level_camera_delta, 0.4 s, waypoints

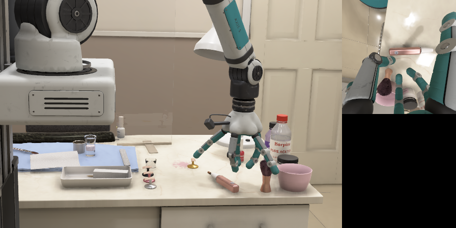R 197 436 1389, -1 100 0, 52 0 85, 38, tips 0 -27 146, 113 -36 129, 16 22 146, -16 22 146, -113 -36 129. Camera 504, 1 21 98, 100 -3 0

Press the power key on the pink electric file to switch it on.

R498507502500500500501t500500500i499500501m500500500r500500500l501500501
